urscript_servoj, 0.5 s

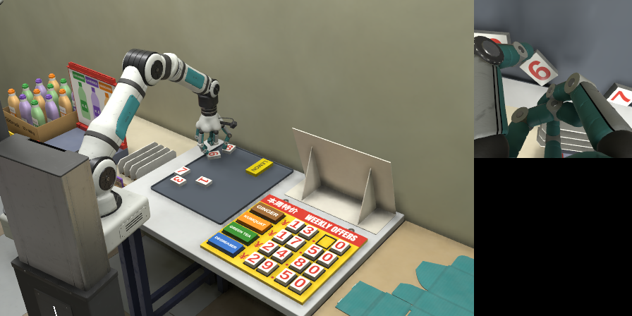R joints -3 48 79 0 53 -131, 696 30 57, 0 0 -100, -69 73 0, 52, tips 0 -49 146, -14 4 117, 16 21 147, -16 22 147, 20 7 91. Torso joints 666. Base. Camera -870 -1069 1173, 72 45 -52, 51 -86 -4
servoj([-0.0460, 0.8371, 1.3741, -0.0027, 0.9322, -2.2781])
rq_move(171)
set_thumb([0.000, -0.049, 0.146])
set_index([-0.014, 0.004, 0.117])
set_middle([0.016, 0.021, 0.147])
set_ring([-0.016, 0.022, 0.147])
set_little([0.020, 0.007, 0.091])
set_torso([0.666])
set_base([0.000, 0.000, 0.0000])

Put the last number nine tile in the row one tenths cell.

servoj([-0.0715, 0.8781, 1.3356, -0.0017, 0.9245, -2.3072])
set_thumb([0.000, -0.050, 0.146])
set_index([-0.017, 0.006, 0.113])
set_middle([0.015, 0.022, 0.147])
set_ring([-0.015, 0.022, 0.147])
set_little([0.020, 0.007, 0.093])
set_base([0.000, 0.000, 0.0003])
